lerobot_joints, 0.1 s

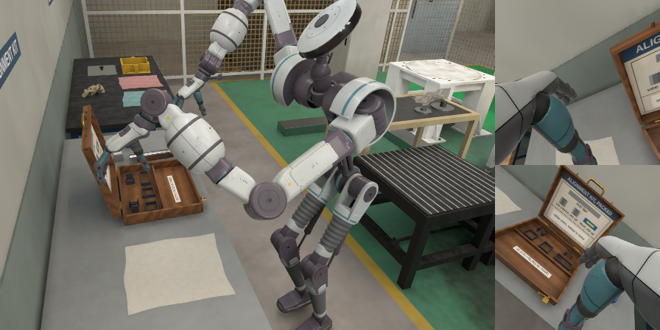R joints 33 141 -40 140 56 -9 72, 441 -469 276, 0 0 -100, 100 0 0, 119, tips 21 -14 152, 30 130 154, 6 130 155. L joints 86 8 -40 89 23 -104 40, 841 -40 311, 0 0 -100, -100 0 0, 119, tips 22 14 152, 30 -130 154, 6 -130 154. Torso joints 479. Base. Camera 1059 1056 950, -46 -74 -49, -86 50 4
{"right_j1.pos": 33.0, "right_j2.pos": 141.3, "right_j3.pos": -40.0, "right_j4.pos": 139.7, "right_j5.pos": 55.8, "right_j6.pos": -9.4, "right_j7.pos": 71.7, "right_grip.pos": 100, "right_thumb_x.pos": 21.3, "right_thumb_y.pos": -13.6, "right_thumb_z.pos": 151.9, "right_index_x.pos": 29.9, "right_index_y.pos": 129.6, "right_index_z.pos": 153.6, "right_middle_x.pos": 5.7, "right_middle_y.pos": 130.3, "right_middle_z.pos": 154.5, "left_j1.pos": 85.8, "left_j2.pos": 7.9, "left_j3.pos": -39.7, "left_j4.pos": 88.8, "left_j5.pos": 22.7, "left_j6.pos": -103.6, "left_j7.pos": 40.4, "left_grip.pos": 100, "left_thumb_x.pos": 21.6, "left_thumb_y.pos": 13.5, "left_thumb_z.pos": 151.9, "left_index_x.pos": 29.9, "left_index_y.pos": -129.7, "left_index_z.pos": 153.6, "left_middle_x.pos": 5.8, "left_middle_y.pos": -130.2, "left_middle_z.pos": 154.5, "t1.pos": 478.5, "forward.pos": 0.0, "left.pos": 0.0, "turn_left.pos": 0.0}

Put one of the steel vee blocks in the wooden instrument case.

{"right_j1.pos": 33.1, "right_j2.pos": 141.2, "right_j3.pos": -40.0, "right_j4.pos": 139.8, "right_j5.pos": 55.8, "right_j6.pos": -9.4, "right_j7.pos": 71.7, "right_grip.pos": 100, "right_thumb_x.pos": 21.2, "right_thumb_y.pos": -13.5, "right_thumb_z.pos": 151.9, "right_index_x.pos": 30.0, "right_index_y.pos": 129.5, "right_index_z.pos": 153.6, "right_middle_x.pos": 5.7, "right_middle_y.pos": 130.2, "right_middle_z.pos": 154.5, "left_j1.pos": 85.8, "left_j2.pos": 8.0, "left_j3.pos": -39.7, "left_j4.pos": 88.9, "left_j5.pos": 22.7, "left_j6.pos": -103.7, "left_j7.pos": 40.5, "left_grip.pos": 100, "left_thumb_x.pos": 21.6, "left_thumb_y.pos": 13.5, "left_thumb_z.pos": 151.9, "left_index_x.pos": 29.9, "left_index_y.pos": -129.7, "left_index_z.pos": 153.6, "left_middle_x.pos": 5.8, "left_middle_y.pos": -130.2, "left_middle_z.pos": 154.5, "t1.pos": 478.5, "forward.pos": -0.8, "left.pos": -25.3, "turn_left.pos": 1.1}
